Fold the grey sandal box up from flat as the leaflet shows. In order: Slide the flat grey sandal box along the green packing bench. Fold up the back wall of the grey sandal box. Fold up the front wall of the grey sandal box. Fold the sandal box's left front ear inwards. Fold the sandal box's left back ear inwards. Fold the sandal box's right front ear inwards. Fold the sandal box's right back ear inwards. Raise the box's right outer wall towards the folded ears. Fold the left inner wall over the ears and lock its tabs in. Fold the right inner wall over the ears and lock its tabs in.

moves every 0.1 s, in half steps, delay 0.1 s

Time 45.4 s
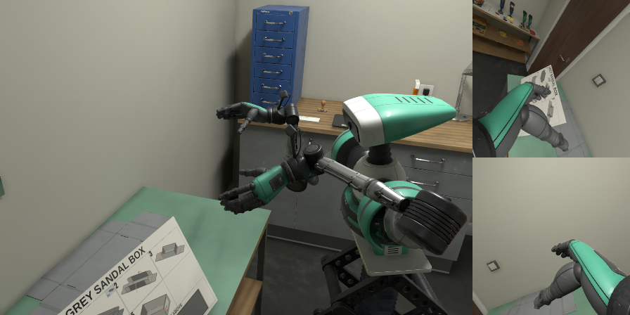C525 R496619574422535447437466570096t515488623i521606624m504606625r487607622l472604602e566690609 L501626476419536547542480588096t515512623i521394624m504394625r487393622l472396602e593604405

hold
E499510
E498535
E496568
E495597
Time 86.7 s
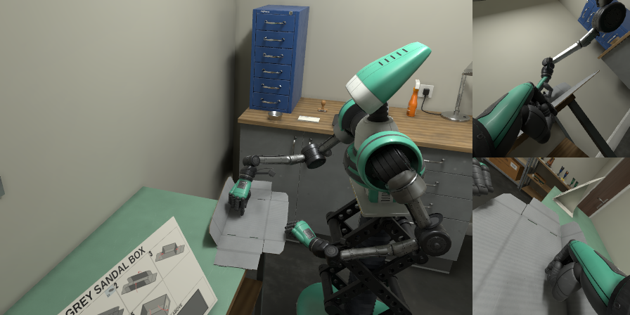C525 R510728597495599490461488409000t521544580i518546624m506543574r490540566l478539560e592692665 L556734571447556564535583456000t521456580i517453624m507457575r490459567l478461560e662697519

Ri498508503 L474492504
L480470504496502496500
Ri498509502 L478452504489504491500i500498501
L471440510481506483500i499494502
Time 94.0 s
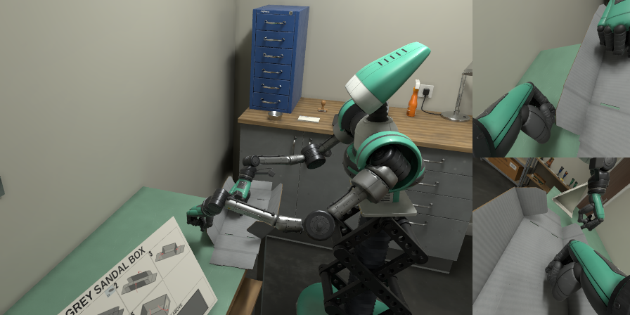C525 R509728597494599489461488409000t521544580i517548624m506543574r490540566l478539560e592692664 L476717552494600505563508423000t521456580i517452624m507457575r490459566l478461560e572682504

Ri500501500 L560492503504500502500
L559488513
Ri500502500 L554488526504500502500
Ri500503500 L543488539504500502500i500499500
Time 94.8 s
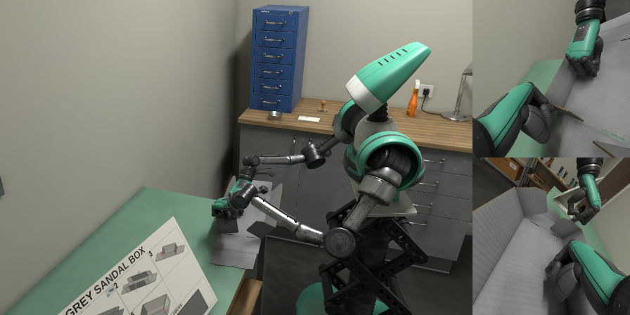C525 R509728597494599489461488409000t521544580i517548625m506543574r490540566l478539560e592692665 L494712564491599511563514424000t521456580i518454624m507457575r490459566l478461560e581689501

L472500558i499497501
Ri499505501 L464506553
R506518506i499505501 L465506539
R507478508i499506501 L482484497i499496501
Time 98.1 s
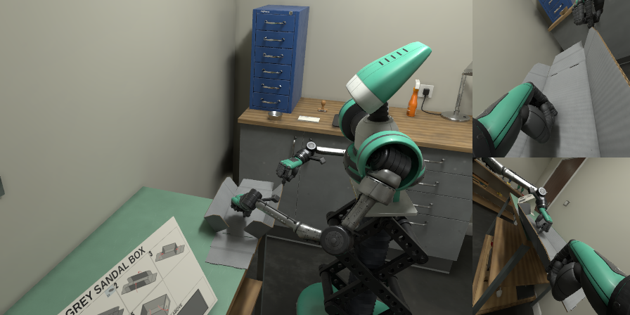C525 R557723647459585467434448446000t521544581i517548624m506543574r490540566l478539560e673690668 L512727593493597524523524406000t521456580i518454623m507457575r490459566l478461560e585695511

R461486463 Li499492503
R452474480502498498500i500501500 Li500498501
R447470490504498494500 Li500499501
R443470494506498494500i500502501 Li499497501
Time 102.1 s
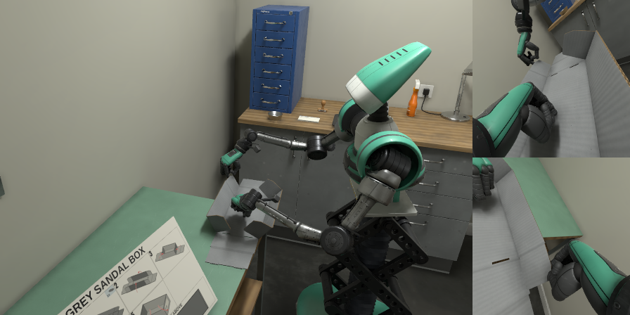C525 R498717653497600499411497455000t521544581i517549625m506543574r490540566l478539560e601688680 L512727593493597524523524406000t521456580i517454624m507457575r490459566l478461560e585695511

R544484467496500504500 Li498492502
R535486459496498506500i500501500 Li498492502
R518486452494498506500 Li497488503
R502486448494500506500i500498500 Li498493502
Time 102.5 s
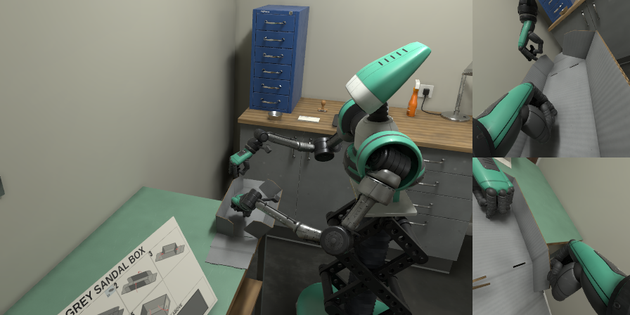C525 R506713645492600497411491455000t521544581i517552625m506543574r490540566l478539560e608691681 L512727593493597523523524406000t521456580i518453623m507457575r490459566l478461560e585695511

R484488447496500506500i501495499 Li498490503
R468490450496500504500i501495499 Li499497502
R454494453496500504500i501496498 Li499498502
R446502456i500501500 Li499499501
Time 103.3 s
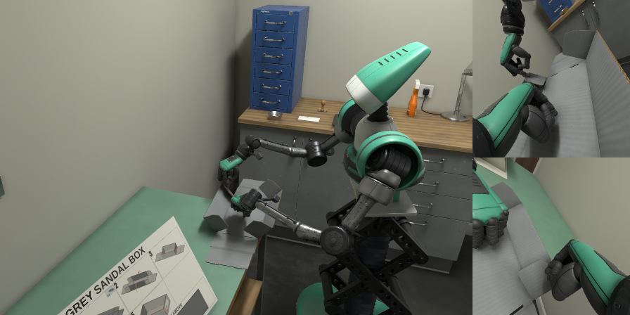C525 R491713629488599494412486455000t521544581i518545623m506543574r490540566l478539560e595691670 L512727594493597524523525406000t521456580i518455623m507457575r490459566l478461560e585695511

R513450557 Li500502499
R513450563500498502500i499505502 Li500503499
R525464562496496506500i500500501
R549480558491494513500i500500501e569512541
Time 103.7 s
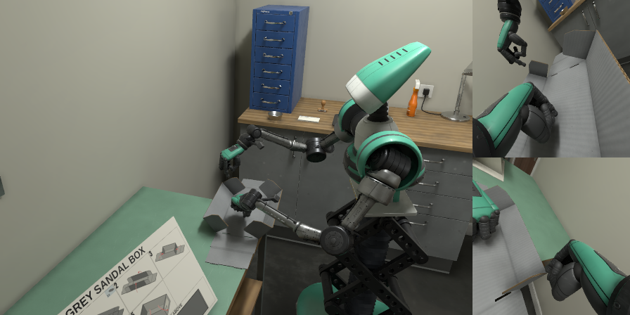C525 R495703641485599493413484454000t521544581i517550625m506543574r490540566l478539560e598689678 L512727594493597524523525406000t521456580i518456623m507457575r490459566l478461560e585695511

R574496554488492521500i500498499 Li500500499
R590506551486492525500i500499500 Li500501499
R592514553484490525500 Li500498500
R587524555482488525500e635510507 Li499496501
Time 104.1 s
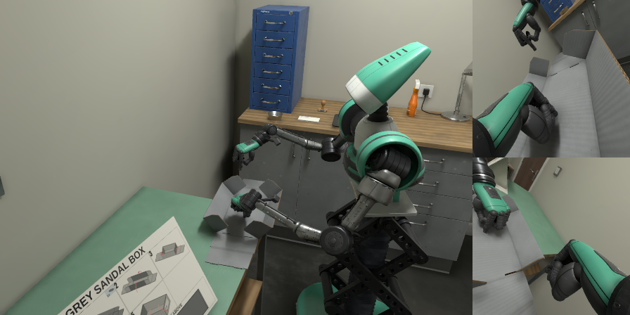C525 R512703652469593482420464452000t521544580i517547624m506543574r490540566l478539560e624692686 L512728594493597523523524406000t521457580i518456623m507457575r490459566l478461560e585695511

R575538560482486527500e617512483 Li499496501
R561552567480486528500e590518465 Li499496501
R552562574478486528500e559524453 Li499496501
R548568578478486526500e528528452 Li499495501
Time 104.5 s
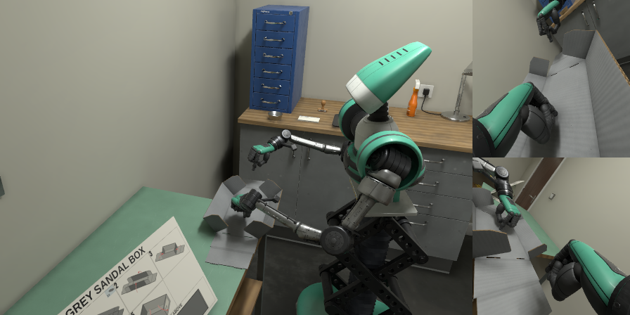C525 R525710663455583468432445451000t521544581i517548624m506543574r490540566l478539560e641694682 L512727593493597524523524406000t521457580i518455623m507457575r490459566l478461560e585695511

R548570578478486528500e505524459
R548570574478486528500 Li499494502
R536552555484490521500
R516526525
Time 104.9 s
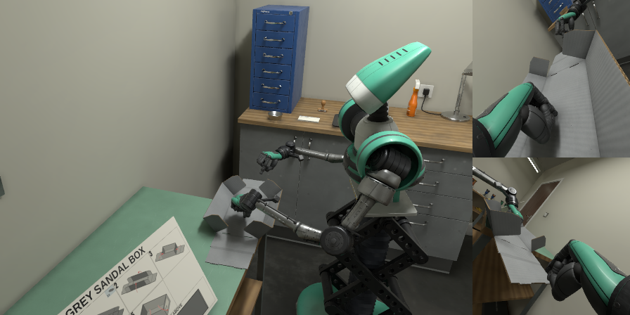C525 R536723679443565450451424456000t521544581i517548624m506543574r490540566l478539560e642700674 L512727593493597523523524406000t521456580i518455623m507457575r490459566l478461560e585695511

R500510504 Li499496501
hold
hold
Li499495501
hold
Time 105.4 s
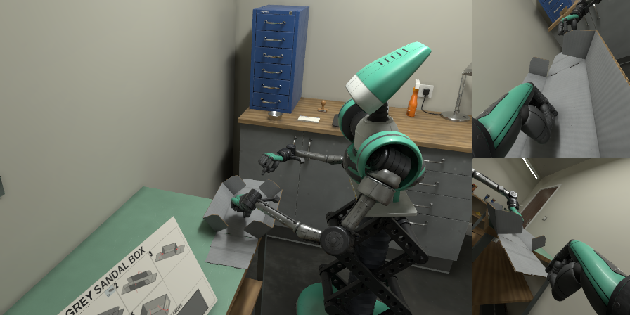C525 R537724680443565449452424456000t521544581i517548624m506543574r490540566l478539560e642700674 L512727593493597523523524406000t521456580i518455623m507457575r490459566l478461560e585695511

R496504500
Li499494502
hold
Li499493502
hold
R496506500498500502500 Li498493502
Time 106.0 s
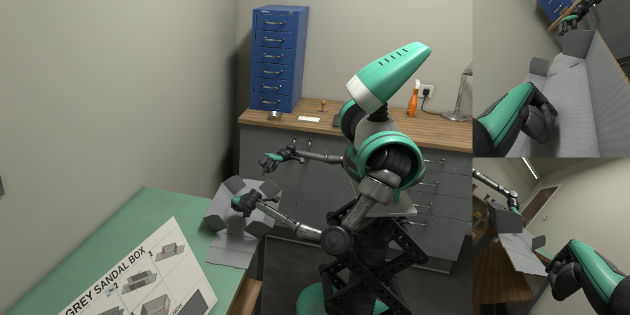C525 R536725679443565449452424456000t521544581i517548624m506543574r490540566l478539560e642700674 L512727593493597523523524406000t521456580i518455624m507457575r490459566l478461560e585695511

R494530498494500504500
R492550495492500507500
R489552489492500507500 Li498492503
R489536483494500506500
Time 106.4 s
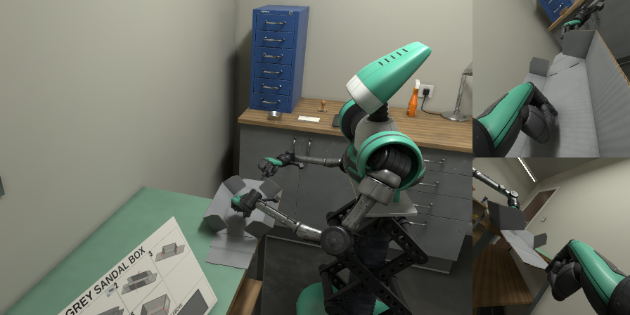C525 R535732678440560446456420460000t521544581i517548624m506543574r490540566l478539560e637702671 L512727593493597523523524406000t521456580i518455624m507457575r490459566l478461560e585695511

R490516479 Li498490503
R492496479 Li498493502
R494470478502500498500
R492448473504500496500i500502501
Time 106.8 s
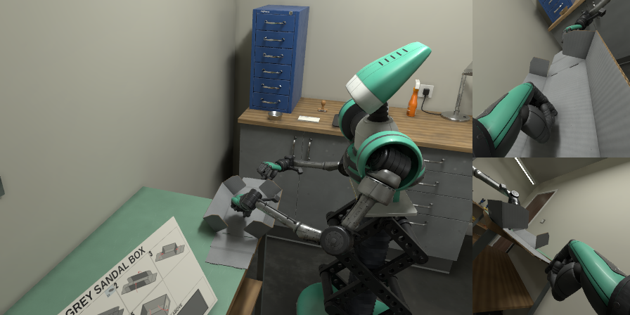C525 R534731674439559446457419461000t521544581i518543623m506543574r490540566l478539560e638703668 L512727593493597523523524406000t521456580i518455623m507457575r490459566l478461560e585695511

R489432461507498489500i499505502 Li498492503
R486424447513498483500i499507503 L502526496i498490503
R481426433517500481500e532482528
R476436422519500480500i499506502 Li498491503
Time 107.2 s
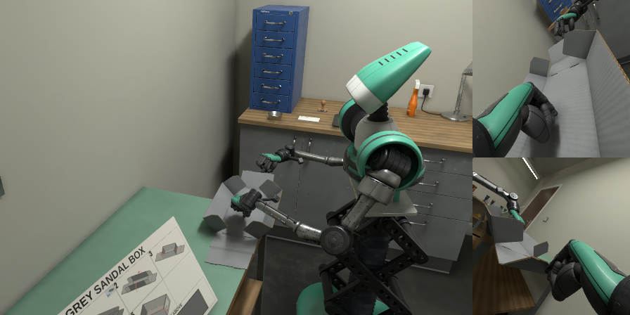C525 R532716666446569451449427454000t521544580i518546624m506543574r490540566l478539560e645700671 L512727593493597523523524406000t521456580i518454623m507457575r490459566l478461560e585695511

R475454414518500479500 Li498490503
R473468412518500479500i499504501
R475484410519502481500
R475498412517502483500
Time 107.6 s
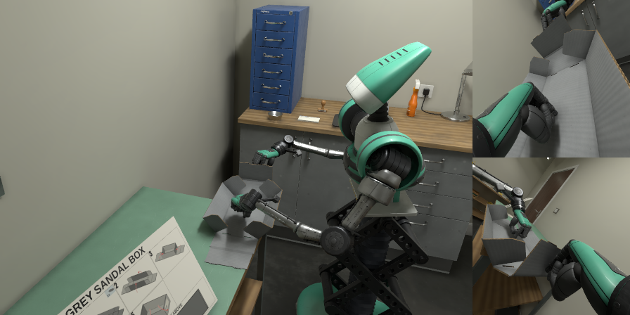C525 R528709648457582462439443445000t521544581i517547624m506543574r490540566l478539560e643696679 L512727593493597523523524406000t521456580i518454624m507457575r490459566l478461560e585695510

R476508420513500483500i499505501 Li498489503
R476512426511500485500 Li498488503
R478516429511500487500i499506502e455512485
R480512445509502489500
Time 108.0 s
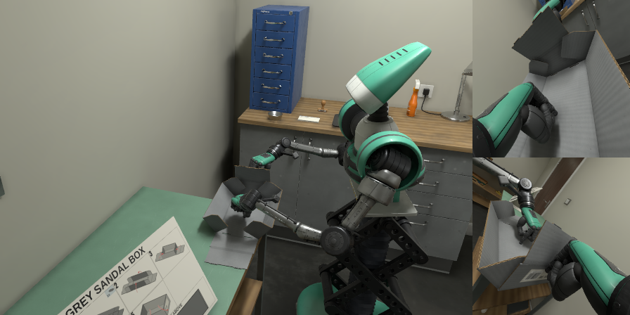C525 R524712632467590471434456440000t521544580i517547624m506543574r490540566l478539560e634697680 L512727593493597523523524406000t521456580i518454624m507457575r490459566l478461560e585695510

R487494507506506494500
R494478571502510498500 Li498487503
R494468605500512500500
R490462607500514498500 Li497487503
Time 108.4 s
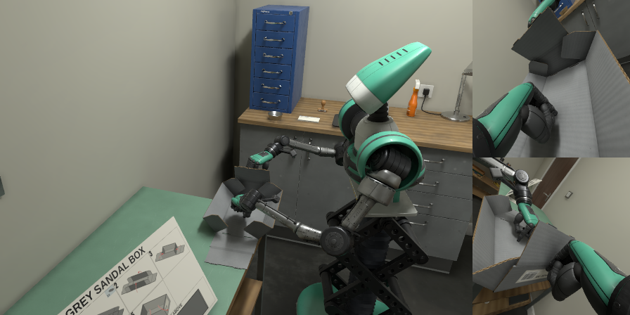C525 R523708642467591475429459443000t521544581i516552626m506543574r490540566l478539560e634695683 L512727593493597523523524406000t521456580i518454624m507457575r490459566l478461560e585695510

R482456600502518496500i499500500 Li497486503
R471450591503524492500i501496499
R464446575507526487500i501495499
R458446553509528485500e446474524 Li497485504
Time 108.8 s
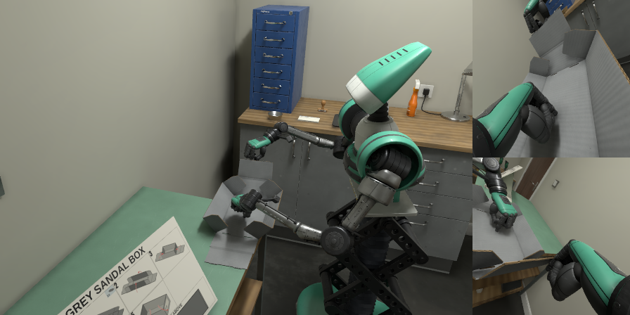C525 R518697661469593482419464454000t521544581i517549625m506543574r490540566l478539560e630689690 L512727593493597523523524406000t521456580i517454624m507457575r490459566l478461560e585695510

R449450520509530483500e427476514
R441452489507532481500e408478503
R437458467506532479500e395478490
R436470451506532477500 Li497485504
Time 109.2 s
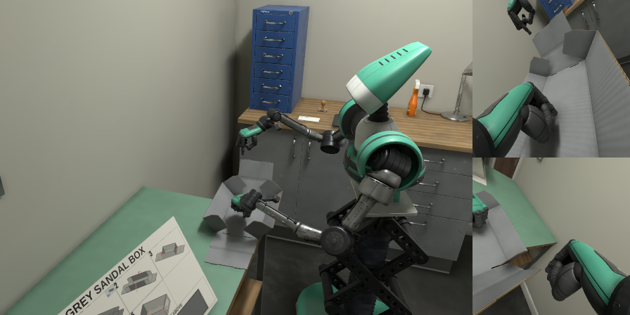C525 R508687661480598493406479472000t521544581i517548625m506543574r490540566l478539560e611684691 L512727593493597523523524406000t521456580i517453624m507457575r490459566l478461560e585695510

R435486433504530478500
R433502419502530478500
R433514409500530478500 Li497483504
R433518407500528480500 Li497482504
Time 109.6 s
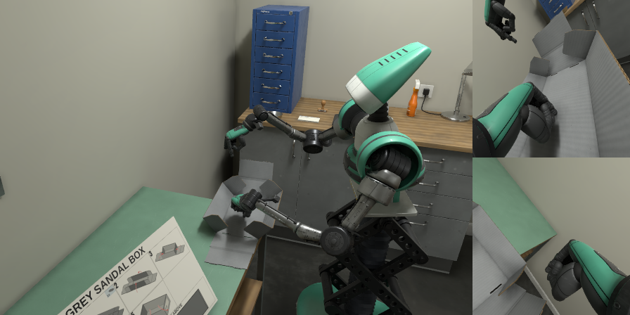C525 R495686645496600499400496493000t521544581i517548625m506543574r490540566l478539560e588680679 L512727593493597523523524406000t521456580i517453624m507457575r490459566l478461560e585695510

R435522411498524478500
R437530419494522476500 Li497481504
R439540433486516475500 Li497486504
R441550444478510474500e453458435
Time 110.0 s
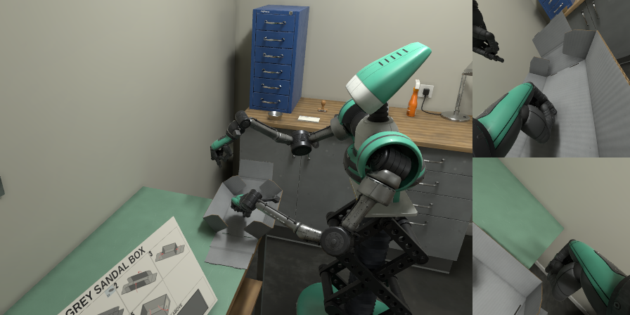C525 R483691627513599495401513509000t521544581i517548625m506543574r490540566l478539560e573674660 L512727593493597523523524406000t521456580i517451624m507457575r490459566l478461560e585695510

R444558454474508472500e455448443 Li498488503
R447560458472508474500e459446441 Li497485503
R451562458471512486500 Li497486503
R455554459474514498500 Li497485504
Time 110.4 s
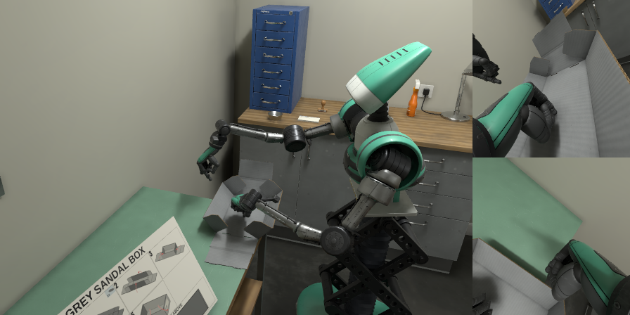C525 R474702617528593476406532512000t521544581i517548625m506543574r490540566l478539560e564663648 L512727593494597523523524406000t521456580i517452623m507457575r490459566l478461560e585695511

R472534476482510501500 Li498492503
R487514493 Li498493503
Li499495502
R496506502 Li499496502
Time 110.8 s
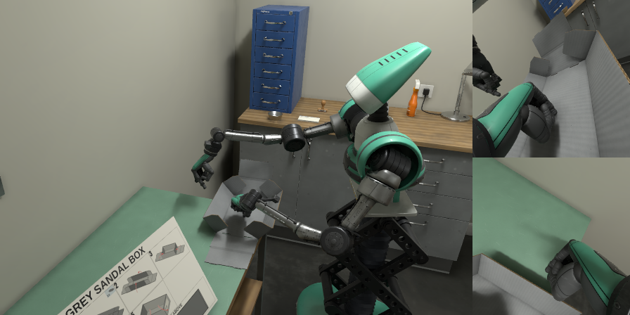C525 R471706613527591468406532514000t521544581i517548625m506543574r490540566l478539560e563662645 L512727593493597523523524406000t521456580i517453623m507457575r490459566l478461560e585695511

Li499496502
Li499494502
Rt500500503i499504501m500500501 Li499497501
Rt499497520i499519504m499501513r500499506l500499501
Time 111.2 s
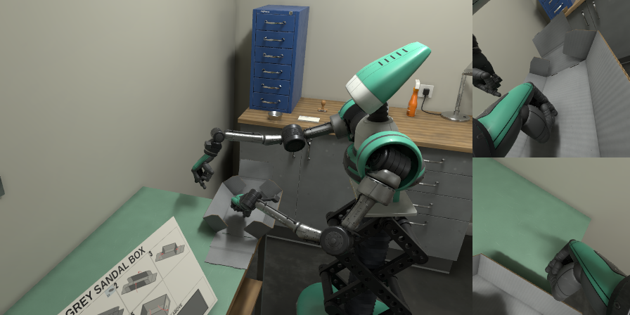C525 R471706613526591468406532513000t521544581i517549625m506543575r490540566l478539560e563662645 L512727593493597524523524406000t521456580i518454623m507457575r490459566l478461560e585695511

Rt496478539i500537504m498515536r499503528l501497516 Li499496501
Rt495455539i502546500m498547547r498531551l498513540 Li499497501
Rt496452522i504536496m499558534r498560546l493546545
Rt498467504i504522495m500546513r499556524l494562525
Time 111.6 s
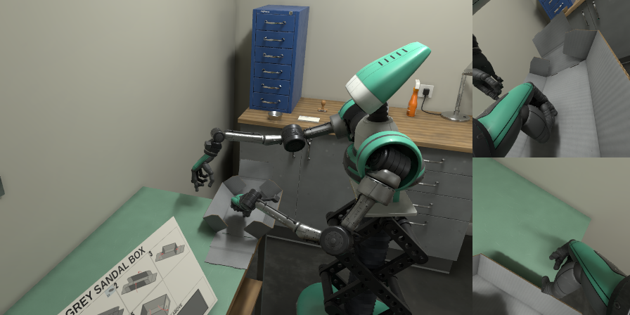C525 R471706613526591467406532513069t516505626i518595627m504584625r488568619l476552602e563662645 L512727593493597524523524406000t521456580i518455623m507457575r490459566l478461560e585695511

Rt499483498m500522501r499537503l497546504 Li499498501
Rt499492498r500516498l500525493 Li500499500
Rl500510495 Li500502499
Rl500506497 Li500501500
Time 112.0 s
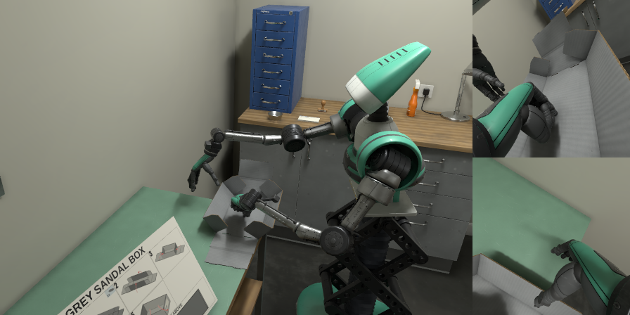C525 R471706614526591467406532513096t515488623i521602625m504606626r488606621l472602603e563662645 L512727594493597524523524406000t521456580i518455623m507457575r490459566l478461560e585695511

hold
Li500502499
Rt500503501i500501500m500497500r500497500l500498501 L502516494i501504498
R500504500 L501476492i501505498
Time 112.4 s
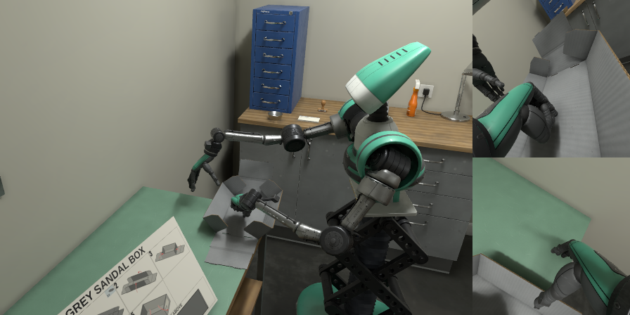C525 R471706614527591467406532513096t515488623i521602625m504605626r488606621l472604602e563662645 L512727593493597523523524406000t521456580i518455623m507457575r490459566l478461560e585695511

R502506500t500505501i500499500r500497500l500498501 L501432488i501504498
R506506498t500505501i501500500m500501500r500497500l500497502 L496396476i500500501
R508502497500498498500t500512502i500496501m500498500r500495500l500496502 L495396460502502500500i499495503
R508504499t500503500i500497500r500497500l500501500 L493410442504502500500i499494503
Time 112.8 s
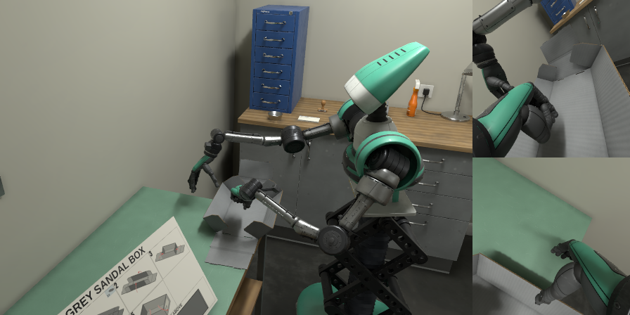C525 R471707613527591468406533513091t515496625i521601626m504603626r488601621l472600605e564663645 L511710588494597523523523405000t521456580i518456623m507457575r490459566l478461560e581691506

R504506498500500498500t500503500i500495500m500493500r500494500l500499501 L492426428504500502500e501484464
R504508500502500496500t500501499m500496500r500495500l500498501 L495452412508498501500i499498501
R506506498t500503500i500496500m500496500r500494500l501492504 L498476400512496501500
R506504498500498498500t500504500i500496500m500496500r500495500l500495502 L499492390512496503500
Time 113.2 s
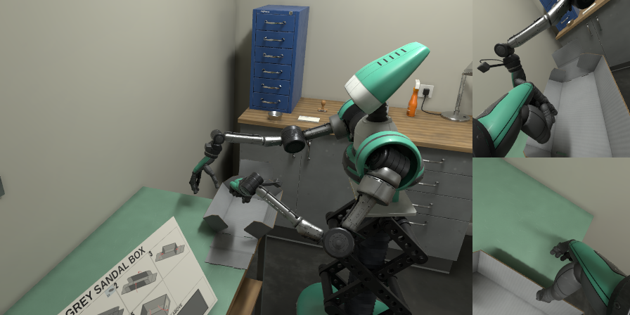C525 R472708613529590468407535513081t515500625i521596626m504598626r488594621l472596607e564663645 L510699571492596528524529407000t521456580i517453624m507457575r490459566l478461560e585689497

R506504500t500504500i500496500m500493500r500494500l500495502 L501500388512496503500
R506504500500500498500t500504500i500496500m500495500 L501504386514494503500
R506506500500500496500t500504500i500496500m500495500r500494500l500494501 L501510388516494503500
R506506500t500504500i500496500m500495500 L503520389518494505500
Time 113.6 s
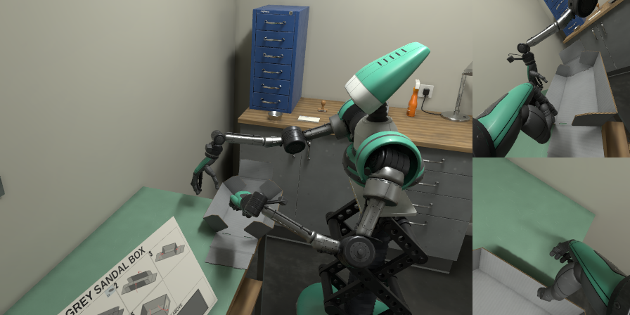C525 R474709613531589468408536512071t515505625i521590626m504591626r488588621l472590609e564664645 L510699547488592538526540412000t521456580i517453624m507457575r490459566l478461560e596689487

R504504500i500496500m500495500r500495500l500494500 L504532391521494506500
R504506500500500498500t500503500i500496500m500495500r500496500 L504540393521494506500
R506504500t500504500i500493500m500495500r500495500l500495500 L502546398523494506500
R506504498500498498500i500496500m500495500r500496500 L499552406525494508500
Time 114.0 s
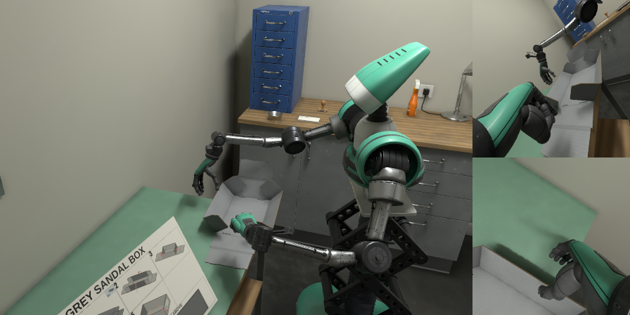C525 R475710613532589468408538512061t515509625i521584626m504584626r488582621l472583609e565665645 L511706524481584551528555421000t521456580i517453624m507457575r490459566l478461560e605690484

R504506500502498498500t500506500i500496500m500495500r500495500l500495500 L496558418527494510500
R504504500t500504500i500495500m500495500r500495500 L491566439531494512500
R504504500500500496500t500504500m500495500 L487564461529496512500
Rt500504500i500495500m500496500 L491540485519498507500
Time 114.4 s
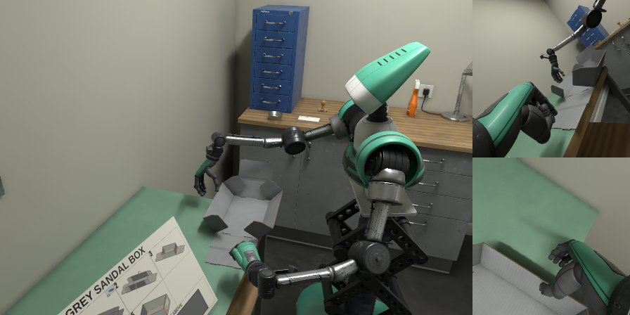C525 R476711612534589469409539511049t515514625i521578626m504578626r488576621l472578609e564665645 L509719511472569567525573436000t521456580i517453624m507457575r490459566l478461560e602693489

R502500500t500504500 L496514498
Rt500507499i500495499m500497499
Rt501516497i500491498m500495498
Rt499500500i500501500m499500500 L500500502
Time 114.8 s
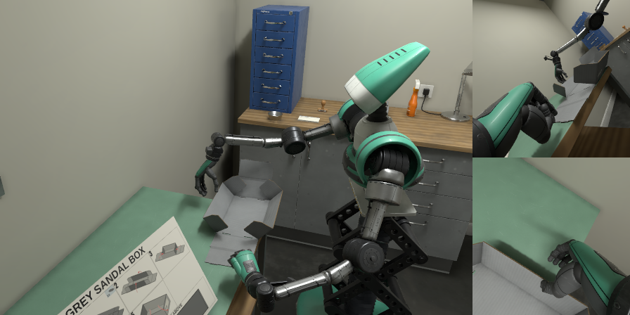C525 R476711612535588468409540511035t515523624i521572625m504574625r488576621l472578609e564664645 L508720511471566569525575438000t521456580i517453624m507457575r490459566l478461560e600693490

Rt500495501m500502501
R502498500i500505501 L500500502
L502498502
Rt500499500
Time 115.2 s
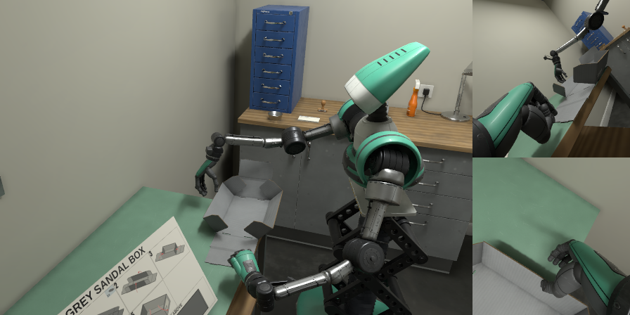C525 R476711612535588468409540511042t515518625i521575625m504575625r488576621l472578609e565665645 L508720511471567569525575438000t521456580i517453624m507457575r490459566l478461560e601693490

hold
hold
R502502500t500501500i500499500m500499500l500498500
R512510497t500503500r500498500
R522522496500500498500t500510498i500495499m500497499r500496500l500496500
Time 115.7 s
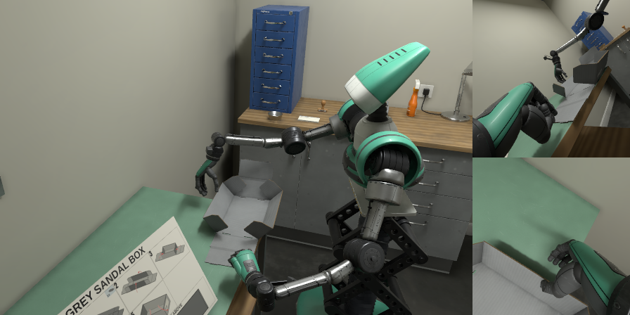C525 R476711612535588468409540511042t515518624i521575625m504575625r488576621l472578609e565665645 L508720511471567569525575438000t521456580i517453624m507457575r490459566l478461560e601693490

R526528496500498496500t500501500i500499500m500499500
R526528494t501510498i500494499m500497499r500496500l500496500
R528528494502498496500t500499501i500499501m500498501r500499500
R526526494t500504500i500498500m500499500r500498500
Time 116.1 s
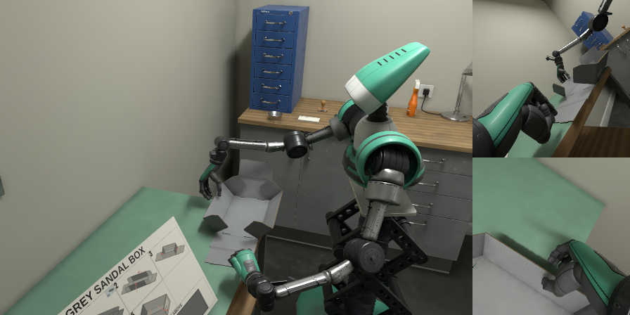C525 R482717611537588469410542510030t516527623i521570625m504572625r488571621l472573609e569673647 L508720511471567569525575438000t521456580i517453624m507457575r490459566l478461560e601693490

R516516495500500498500t501515496i500492498m500495499
Rt500502500i500498500m500499500
Rt499494501i500501500m500499500
Rt499491502i500502501m500499500r500498500l500497500
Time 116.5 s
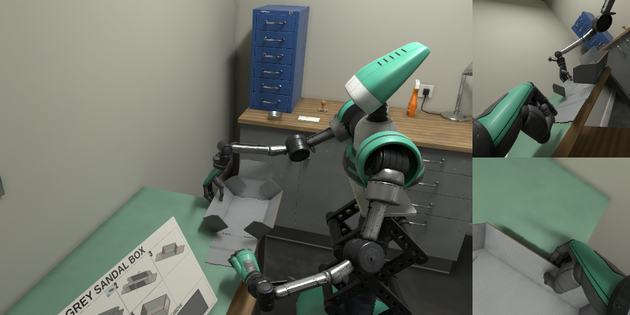C525 R485720610538587469410543510020t516533623i521566625m504569625r488570621l472572609e570675648 L508720511471567569525575438000t521456580i517453624m507457575r490459566l478461560e601693490

Ri500497500m500496500r500496500l500495500
Rm500496500r500496500l500495500
Ri500496500m500496500r500496500l500495500
Ri500497500m500496500r500496500l500495500
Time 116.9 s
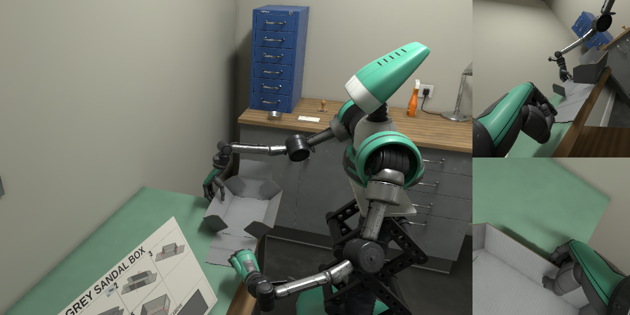C525 R485720610538587469410543510024t515526624i521565625m504566625r488566621l472567609e570675647 L508720511471567569525575438000t521456580i517453624m507457575r490459566l478461560e601693490

Rt500499500i500497500m500496500r500496500l500495500
Ri500496500m500496500r500496500l501495500
Ri500496500m500496500r500496500l501495500
Ri500496500m500496500r500496500l500495500
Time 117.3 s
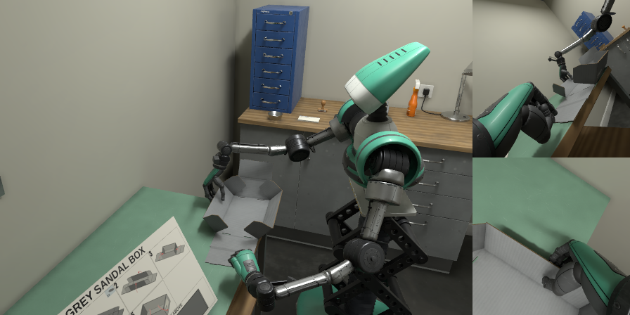C525 R485720610538587469410543510020t515525624i521561625m504561625r488561621l472561609e570675647 L508720511471567569525575438000t521456580i517453624m507457575r490459566l478461560e601693490

Ri500496500m500496500r500496500l500496500
Ri500496500m500496500r500496500l500495500
Ri500496500m500495500r500496500
Ri500496500m500495500r500496500
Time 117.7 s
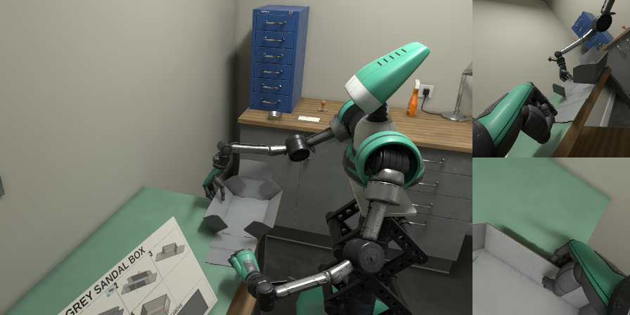C525 R485720610538587469410543510016t515525624i521556625m504556625r488556621l472555609e570675647 L508720511471567569525575438000t521456580i517453624m507457575r490459566l478461560e601693490

Ri500496500m500495500r500496500
Rt500506500i500499500m500500499
Rt501518496i500493497m500497498
Rt500506500i500498500m500499500
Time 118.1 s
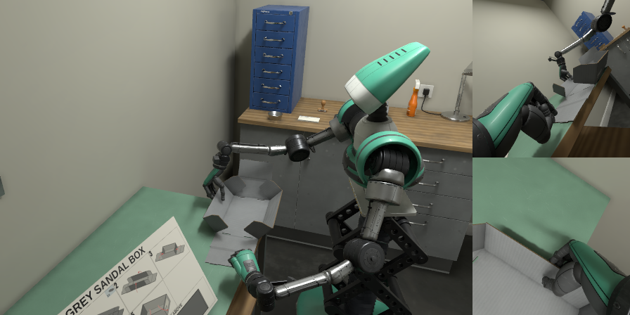C525 R485720610538587469410543510008t515528624i521552625m504552624r488551621l472553609e570675647 L508720511471567569525575438000t521456580i517453624m507457575r490459566l478461560e601693490

Rt500504501
Rt501508498i499496498m500500499r500497500l500497500
Rt503522491i499488494m500497497
Rt504531484i499483490m500494496
